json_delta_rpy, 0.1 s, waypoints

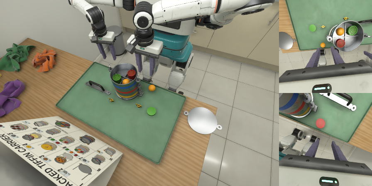R 339 -246 82, 0 0 -100, 26 -97 -1, 55. L 414 47 180, 1 0 -100, 6 -100 0, 47. Base. Camera 782 253 679, -42 -30 -85, -47 88 -7

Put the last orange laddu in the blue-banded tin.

{"right": {"position": {"x": 0.0, "y": -0.5, "z": -0.1}, "rotation": {"roll": -0.4, "pitch": -0.2, "yaw": -0.4}}, "left": {"position": {"x": -19.0, "y": 20.2, "z": -55.1}, "rotation": {"roll": 0.5, "pitch": 0.4, "yaw": -10.8}}, "base": {"forward": -0.3, "left": 0.0, "turn_left": 0.0}}
